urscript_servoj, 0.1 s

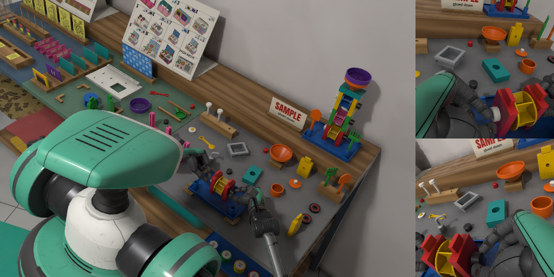R joints 43 56 -50 116 54 -27 75, 527 -51 55, 2 85 -53, 100 -4 -1, 6, tips 15 32 125, 16 63 126, 7 44 69, -10 41 61, -22 40 55. L joints 39 51 -39 120 50 -45 67, 517 58 59, 0 -71 -70, -100 0 -1, 0, tips 15 -37 124, 16 -57 126, 6 -43 74, -10 -40 66, -22 -39 59. Torso joints 173. Base. Camera -262 -451 1079, 61 41 -67, 63 -77 10
servoj([0.7566, 0.9750, -0.8713, 2.0282, 0.9435, -0.4669, 1.3019]) # right
rq_move(239) # right
set_thumb([0.015, 0.032, 0.125]) # right
set_index([0.016, 0.063, 0.126]) # right
set_middle([0.007, 0.044, 0.069]) # right
set_ring([-0.010, 0.041, 0.061]) # right
set_little([-0.022, 0.040, 0.055]) # right
servoj([0.6768, 0.8909, -0.6892, 2.1029, 0.8785, -0.7938, 1.1641]) # left
rq_move(255) # left
set_thumb([0.015, -0.037, 0.124]) # left
set_index([0.016, -0.057, 0.126]) # left
set_middle([0.006, -0.043, 0.074]) # left
set_ring([-0.010, -0.040, 0.066]) # left
set_little([-0.022, -0.039, 0.059]) # left
set_torso([0.173])
set_base([0.000, 0.000, 0.0000])

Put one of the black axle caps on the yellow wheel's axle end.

rq_move(255) # right
set_thumb([0.016, 0.036, 0.124]) # right
set_index([0.016, 0.059, 0.125]) # right
set_little([-0.021, 0.039, 0.056]) # right
set_little([-0.021, -0.039, 0.059]) # left
set_base([0.000, 0.000, 0.0001])
